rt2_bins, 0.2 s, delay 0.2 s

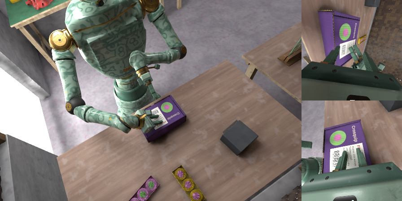R 544 -14 93, 0 73 -68, 100 0 1, 29. L 442 29 150, 82 -6 -57, 56 -12 82, 70. Base. Camera 930 -140 945, -51 15 -85, 49 86 -14

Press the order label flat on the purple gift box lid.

0 113 128 127 128 128 128 189 133 151 140 134 134 116 92 128 128 128
